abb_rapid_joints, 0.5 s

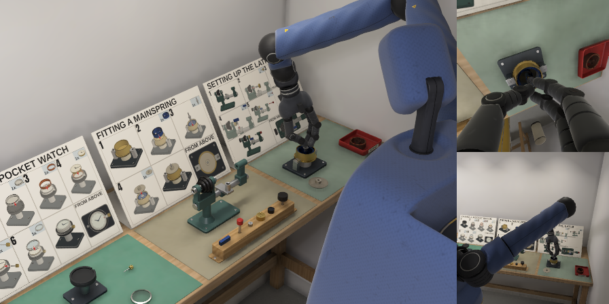R joints 116 36 -139 88 -78 21 -125, 778 -462 104, -23 -24 -94, -20 -94 28, 0, tips 0 -8 176, 15 9 178, -15 5 178. Torso joints 752. Base. Camera -581 976 1269, 66 -54 -52, -63 -77 0
MoveAbsJ [116.1,35.9,-138.9,88.1,-78.4,21.4,-124.6], vmax, fine, tool0;
g_MoveTo 0.0;
Set_thumb [0.0,-8.1,176.3];
Set_index [15.2,9.2,178.0];
Set_middle [-15.2,4.9,177.7];
Set_torso [751.8];
Set_base [0.0,0.0,0.0];

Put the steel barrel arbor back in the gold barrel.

MoveAbsJ [115.5,36.0,-138.8,88.1,-77.9,21.0,-124.3], vmax, fine, tool0;
Set_thumb [0.0,-3.2,174.3];
Set_index [15.2,4.8,176.6];
Set_middle [-15.2,2.1,176.6];
Set_base [0.1,0.0,0.0];
